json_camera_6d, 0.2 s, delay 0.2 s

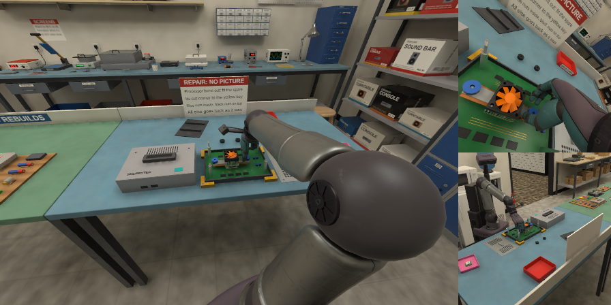R 67 11 701, 0 80 61, 0 -61 80, 27, tips 23 26 125, 24 67 125, 6 67 125, -10 40 66, -22 39 59. Base. Head -24 37. Camera 1341, 0 -80 -60
{"arm": {"position": [0.067, 0.011, 0.701], "rotation": [-1.000, -0.003, -0.003, -0.001, -0.605, 0.796], "gripper": 0.027, "thumb": [0.023, 0.026, 0.125], "index": [0.024, 0.067, 0.125], "middle": [0.006, 0.067, 0.125], "ring": [-0.010, 0.040, 0.066], "little": [-0.022, 0.039, 0.059]}, "base": [0.000, 0.000, 0.000], "head": [-0.419, 0.649]}

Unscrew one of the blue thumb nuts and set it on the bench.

{"arm": {"position": [0.087, 0.001, 0.715], "rotation": [-1.000, 0.001, -0.004, -0.004, -0.604, 0.797], "gripper": 0.028, "thumb": [0.011, 0.025, 0.125], "index": [0.024, 0.067, 0.125], "middle": [0.006, 0.067, 0.125], "ring": [-0.010, 0.040, 0.066], "little": [-0.021, 0.039, 0.059]}, "base": [0.000, 0.000, -0.001], "head": [-0.418, 0.649]}
